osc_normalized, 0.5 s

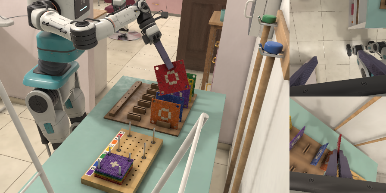R 594 -244 264, 58 -31 -76, 14 -87 46, 5. L 241 350 222, 0 0 -100, 0 -100 0, 128. Base. Camera 669 -1453 775, -12 87 -48, 98 17 6

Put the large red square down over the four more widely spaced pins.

[-0.204, -0.431, -0.220, -0.380, -0.274, 0.340, 1.00, 0.000, 0.000, 0.000, 0.000, 0.000, 0.000, -1.00, 0.000, 0.000, 0.000]
